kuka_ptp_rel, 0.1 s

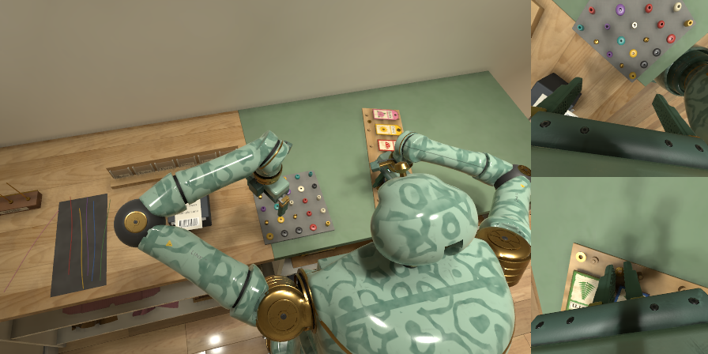R joints 78 53 -69 122 119 -110 -5, 438 -194 22, -6 16 -99, 96 28 -1, 15. L joints 132 53 -98 129 -104 110 -20, 400 202 184, 0 -1 -100, -86 -50 0, 110. Torso joints 204. Base. Camera 16 305 964, 49 -13 -86, -21 -98 2

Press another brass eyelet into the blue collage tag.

R: GRIP(7.0)
